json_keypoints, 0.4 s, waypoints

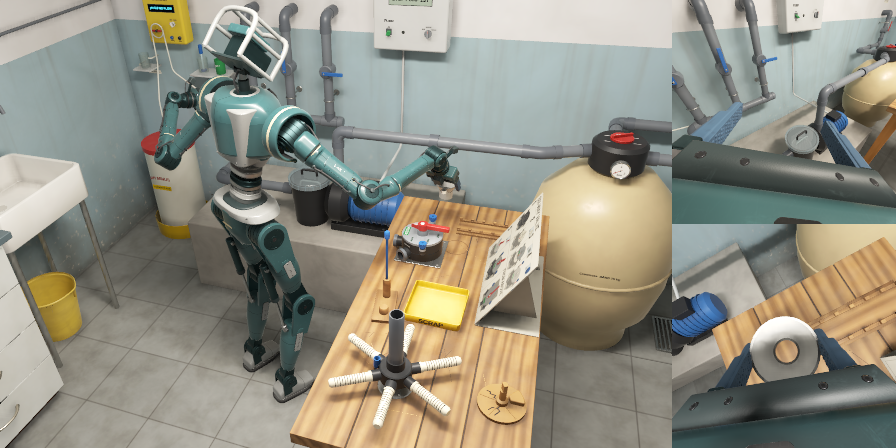R 583 -449 960, 55 14 -83, 25 -97 0, 81. L 213 536 1143, 97 -11 -20, -16 -94 -28, 110. Base. Camera -939 -1648 2058, 53 65 -55, 76 -65 -4
{"right": {"points": [517.4, -466.8, 1059.2, 570.2, -400.7, 960.3, 595.6, -498.2, 960.0]}, "left": {"points": [96.6, 549.2, 1167.2, 202.8, 474.7, 1124.9, 224.1, 597.5, 1161.8]}, "base": [0.0, 0.0, 0.000]}

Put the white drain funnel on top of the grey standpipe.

{"right": {"points": [451.4, -529.5, 1119.3, 527.8, -494.5, 1020.4, 508.2, -591.3, 1020.3]}}
